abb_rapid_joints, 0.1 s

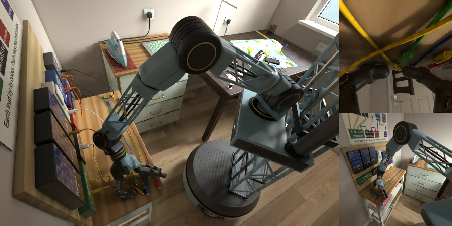R joints -38 59 -1 89 -135 -65 -49, 469 523 749, -64 31 -71, -54 -84 12, 21, tips 0 -23 157, 30 125 156, 0 21 160, -30 125 157. Torso joints 448. Base. Camera 335 702 1519, 18 -64 -75, -92 -37 10
MoveAbsJ [-37.7,58.6,-1.3,89.2,-135.0,-65.5,-49.5], vmax, fine, tool0;
g_MoveTo 20.7;
Set_thumb [0.0,-22.6,156.7];
Set_index [30.3,125.1,156.3];
Set_middle [0.0,21.4,160.3];
Set_ring [-30.3,124.6,156.8];
Set_torso [447.7];
Set_base [0.0,0.0,0.0];

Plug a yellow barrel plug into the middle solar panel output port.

MoveAbsJ [-37.7,58.9,-1.4,89.1,-135.0,-65.6,-49.1], vmax, fine, tool0;
g_MoveTo 19.9;
Set_thumb [0.0,-23.3,158.1];
Set_index [30.3,125.1,156.4];
Set_middle [0.0,19.4,160.3];
Set_ring [-30.3,125.1,156.3];
Set_base [0.2,0.0,0.0];
